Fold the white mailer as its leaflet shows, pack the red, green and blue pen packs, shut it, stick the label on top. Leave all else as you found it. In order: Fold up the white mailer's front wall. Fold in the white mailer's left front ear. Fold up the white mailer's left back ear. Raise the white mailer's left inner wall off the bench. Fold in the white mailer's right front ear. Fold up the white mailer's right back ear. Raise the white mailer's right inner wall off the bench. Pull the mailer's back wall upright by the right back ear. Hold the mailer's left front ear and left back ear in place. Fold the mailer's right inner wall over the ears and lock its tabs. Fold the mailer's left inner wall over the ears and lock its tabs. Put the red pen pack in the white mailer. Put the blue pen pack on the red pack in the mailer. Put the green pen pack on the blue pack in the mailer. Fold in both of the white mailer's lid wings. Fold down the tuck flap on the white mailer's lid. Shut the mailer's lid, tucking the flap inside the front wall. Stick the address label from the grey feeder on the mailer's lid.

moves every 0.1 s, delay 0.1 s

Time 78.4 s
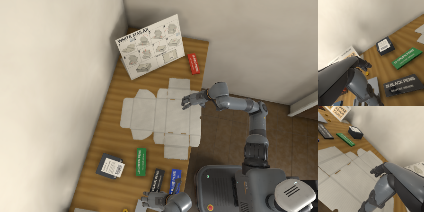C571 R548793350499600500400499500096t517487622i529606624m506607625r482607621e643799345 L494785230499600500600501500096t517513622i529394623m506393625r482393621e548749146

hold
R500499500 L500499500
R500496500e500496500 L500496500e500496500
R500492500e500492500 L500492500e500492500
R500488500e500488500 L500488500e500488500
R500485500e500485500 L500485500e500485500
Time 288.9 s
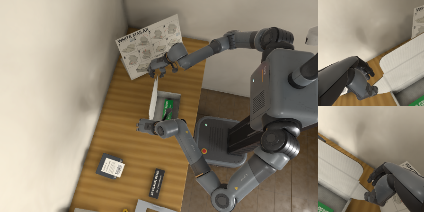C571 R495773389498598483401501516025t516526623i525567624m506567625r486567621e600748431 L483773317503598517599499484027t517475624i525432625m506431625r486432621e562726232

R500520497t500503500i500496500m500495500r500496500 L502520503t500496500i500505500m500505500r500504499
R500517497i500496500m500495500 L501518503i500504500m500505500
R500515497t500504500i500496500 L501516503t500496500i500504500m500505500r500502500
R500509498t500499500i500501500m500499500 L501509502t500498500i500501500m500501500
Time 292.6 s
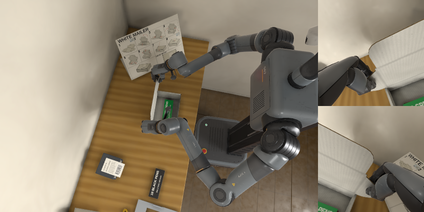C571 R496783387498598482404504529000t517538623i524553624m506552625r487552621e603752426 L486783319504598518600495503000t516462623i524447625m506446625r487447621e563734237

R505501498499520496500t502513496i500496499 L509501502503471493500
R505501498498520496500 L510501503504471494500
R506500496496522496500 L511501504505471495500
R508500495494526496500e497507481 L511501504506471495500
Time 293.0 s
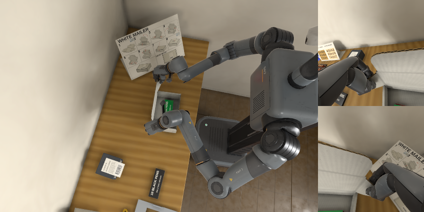C571 R498784386498598479417510556000t516537624i524552624m506553625r487553621e602755419 L489784319504597525588485545000t516462623i524447625m506446625r487446621e563740244

R510500494493528497500e497508479 L511501504508472495500
R510501494493529497500e498508476 L511501505510473497500
R509501493492528498500e501508475 L511502505511474498500
R508501493490527500500e504508476 L511501505511475498500
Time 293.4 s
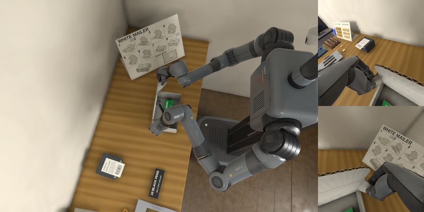C571 R502784384492595471447521582000t517537624i524552624m506553625r487552621e601759410 L493784321496593537562473574000t516463623i524447625m506446625r487447621e566747250

R508502493489526501500e506508479 L510502506511476499500
R509502493489526502500e506506483 L509502506512478500500
R507502492489525503500t502514495m500493497r500498499e508505484 L507502506512479501500
R506502493489522503500 L507503506512480501500
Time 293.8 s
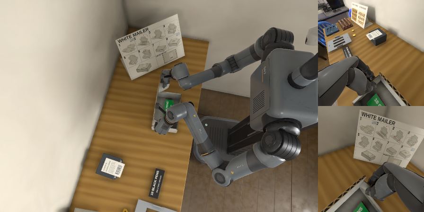C571 R505785381476590463481533592001t517536624i524553624m506554625r487552621e603762402 L496785323482586547534461585003t517465624i524446625m506445625r487447621e572753255

R505502493489520504500 L510505503511486505500
R504502493489520505500 L514509500508495512500
R508504494492514509500 L518512499506500517500t502482495i499507498m500504499r500501500e533505476
R513507496496505514500t504517495i500497499r500498499 L520514498506502518500e538505477
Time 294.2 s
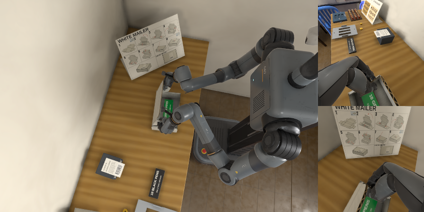C571 R506786378458582462506545589004t515533624i524553624m506555626r487553621e608764394 L500787323463578551525456586005t517467624i524446625m506445624r487447621e580757256

R517510498499500516500 L519517499505504517500e544506484
R518511498500498517500 L518520500504505516500e545506489
R517513498501497516500t506517495 L517522499503505516500e544504492
R515515498502496515500 L517523499502505515500e542503494
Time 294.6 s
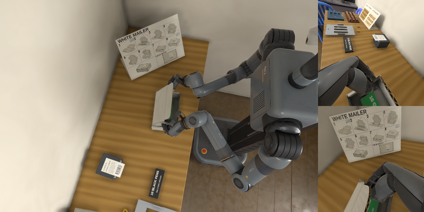C571 R513790377439571465496542591004t515534624i524553624m506555626r487554621e625766396 L506792322446565554539462584006t517467624i524446625m506444625r487447621e596759250

R514517498502495515500 L513519500502505510500e530501496
R514518498502495514500 L507513501502504504500e515499497
R511514497501496509500
R504507497499497503500 L501505501
